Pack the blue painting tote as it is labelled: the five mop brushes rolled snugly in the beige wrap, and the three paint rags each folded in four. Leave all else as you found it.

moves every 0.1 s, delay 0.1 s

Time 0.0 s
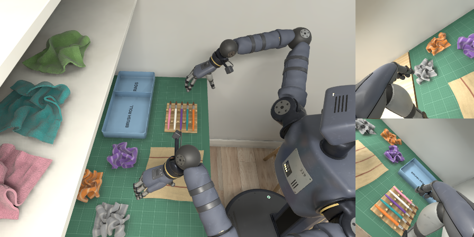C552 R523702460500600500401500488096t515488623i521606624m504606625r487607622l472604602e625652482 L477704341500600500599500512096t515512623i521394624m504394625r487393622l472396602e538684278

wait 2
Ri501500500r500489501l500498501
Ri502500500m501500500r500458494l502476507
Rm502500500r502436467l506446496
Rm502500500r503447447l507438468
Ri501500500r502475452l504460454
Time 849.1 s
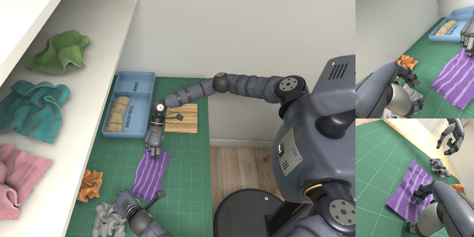C552 R473758409497599489479489403044t515518624i524577625m506577625r490540566l479539559e548699465 L454735340503595531578517440029t515475624i523431625m507431625r490460566l478461559e526672257

R500504499505500499500
R500502499503500499500
Ri501500500
Rt500499501
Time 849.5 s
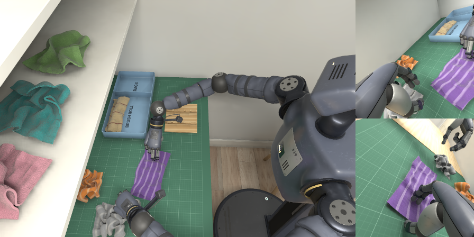C552 R473760409499600496479496402044t515518624i523576625m506577625r490540566l479539559e546698464 L454735340503595531578517440029t515475624i523431625m507431625r490460566l478461559e526672257

hold
Rt500502500i500498500m500498500
Rt500504500r500500499
R500501499t500509499i499496500m500496500r500500497l500500498
R500501497500499500500t501512498i499495499m500495499l500500497
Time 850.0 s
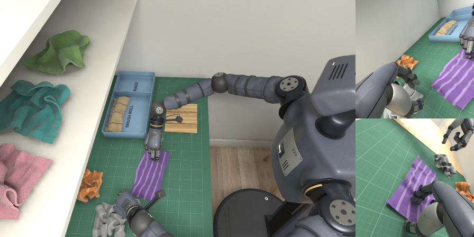C552 R473760409499600497479497402041t515518624i524575625m506575625r490540566l479539559e546698464 L454735340503595531578517440029t515475624i523431625m507431625r490460566l478461559e526672257

R500501496t500509499m500497500r500500497
R499501497t501510498i500494499m500495499r500500497l501500497
R499500498m500496499r500500497
R499500497499499500500t500506499i500496500m500496499r500500497l501501498
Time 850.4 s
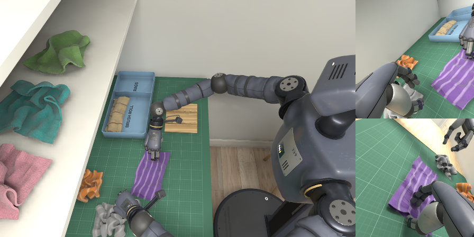C552 R472760407499600497480497402025t516529623i523569624m506570624r490540562l479539556e546698463 L454735340503595531578517440029t515475624i523431625m507431625r490460566l478461559e526672258

R499500497t500504500i500497500m500497500r500500497l500500498
R499500497499499500500t500504500i500497500m500497500l500500498
Ri500497500m500497500r500501497l500500498
R500500498499499501500t500504499i500496500m500496500l500501498
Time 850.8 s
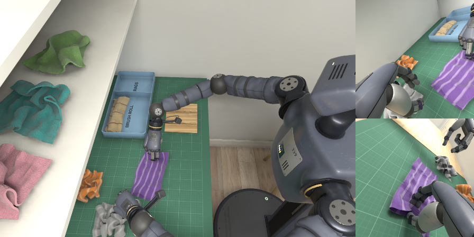C552 R472760406500600495481495402015t516534623i523565624m506565624r491540559l479539553e545698462 L454735340503595531578517440029t515475624i523431625m507431625r490460566l478461559e526672257

R500500498t500504499
R500500498500499500500t500504499i500497500m500497500r499501499l500501499
Rt500504499i500497499m500497499l500501499
Rr499501499
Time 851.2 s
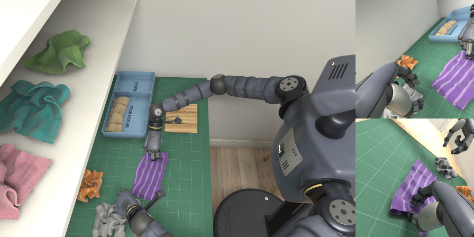C552 R472760405499600495483495402008t516538622i523561624m506562624r490541557l479541552e545699461 L454735340503595531578517440029t515475624i523431625m507431625r490460566l478461559e526672257

Ri500498500m500498500r500501499l500501499
Rt500502500r500502499
hold
Ri500498500m500498500
Rt500502500
R500500500t500504499i499496499m500497499
R500500499t500505499m500497499
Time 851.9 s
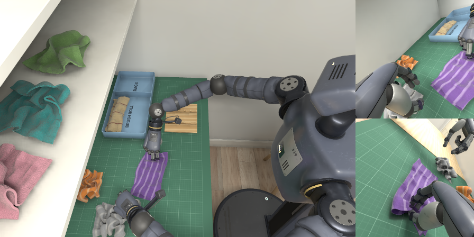C552 R472760405499600495483495402003t516540622i523558624m506559624r490543556l478542550e545698461 L454735340503595531578517440029t515475624i523431625m507431625r490460566l478461559e526672257

Ri499496499m500497499
R499500498501500500500
hold
R500500498t501505498i500496499m500497499
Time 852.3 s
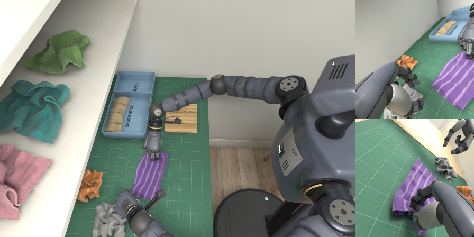C552 R472760405499600496483495402001t516541622i523557624m506557623r490543556l478542550e544698461 L454735340503595531578517440029t515475624i523431625m507431625r490460566l478461559e526672257

R500500498500501500500
hold
R500500499
hold
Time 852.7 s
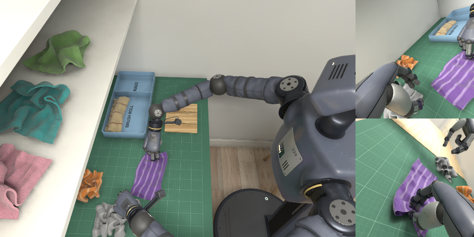C552 R472760404499600496482496402001t516541622i523557624m506557623r490543556l478542550e544698461 L454735340503595531578517440029t515475624i523431625m507431625r490460566l478461559e526672258

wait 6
R500498500
R500496500
R500495500
R500495500
